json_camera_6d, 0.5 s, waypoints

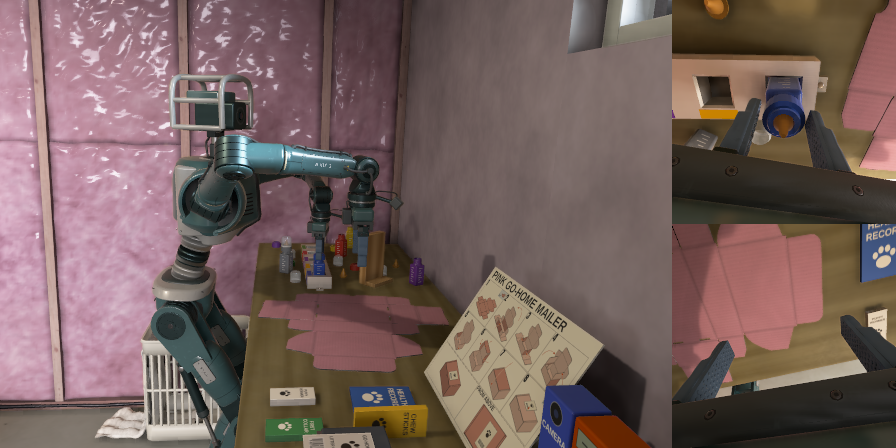R 57 75 1315, -4 98 21, 6 21 -98, 110. L -56 106 1880, -4 98 21, -10 20 -97, 47. Base. Camera 1424, 4 -98 -21
{"right": {"position": [0.057, 0.075, 1.315], "rotation": [0.997, 0.021, 0.071, 0.065, 0.209, -0.976], "gripper": 0.110}, "left": {"position": [-0.056, 0.106, 1.880], "rotation": [0.994, 0.059, -0.093, -0.104, 0.200, -0.974], "gripper": 0.047}, "base": [0.000, 0.000, 0.000]}

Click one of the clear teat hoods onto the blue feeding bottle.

{"right": {"position": [0.057, 0.075, 1.315], "rotation": [0.997, 0.021, 0.071, 0.065, 0.209, -0.976], "gripper": 0.110}, "left": {"position": [-0.060, 0.091, 1.878], "rotation": [0.992, 0.063, -0.111, -0.121, 0.199, -0.972], "gripper": 0.057}, "base": [0.000, 0.000, 0.000]}
